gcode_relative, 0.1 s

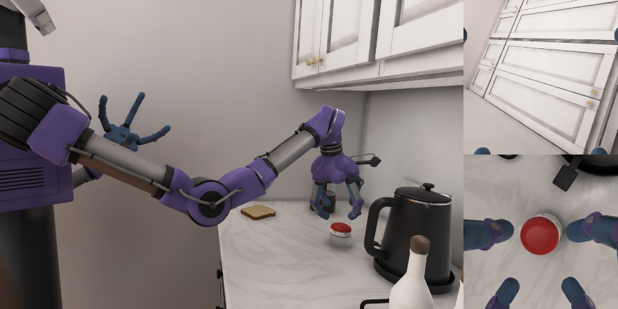R 783 -409 1043, 29 -3 -96, -93 22 -29, 83, tips 0 -53 178, 50 0 178, 0 50 178, -50 0 178. L 336 80 1297, 23 -68 70, -39 -72 -57, 195, tips 0 110 179, 110 0 179, 0 -110 179, -110 0 179. Camera 30 -904 1350, 57 80 -18, 82 -57 3

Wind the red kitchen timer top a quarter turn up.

T1 G91 G1 X3.9 Y-0.8 Z-10.5 A0.7 B2.5 C-0.1 S78.8
T1 M100 (thumb) 0.0 1.2 -0.3
T1 M100 (ring) 1.5 0.0 -0.4
